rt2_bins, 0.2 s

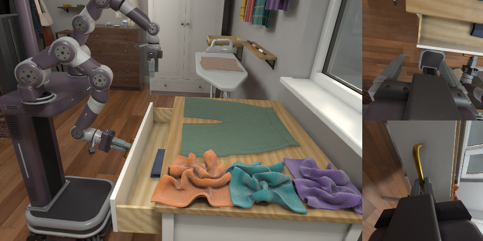R 404 -145 64, 95 3 -32, 32 1 95, 12. L 455 230 321, 0 0 -100, 0 -100 0, 94. Base. Camera 724 -1102 680, -7 90 -43, 99 10 3

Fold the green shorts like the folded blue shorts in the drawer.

0 128 128 128 128 128 128 254 128 128 128 128 128 128 0 133 128 128
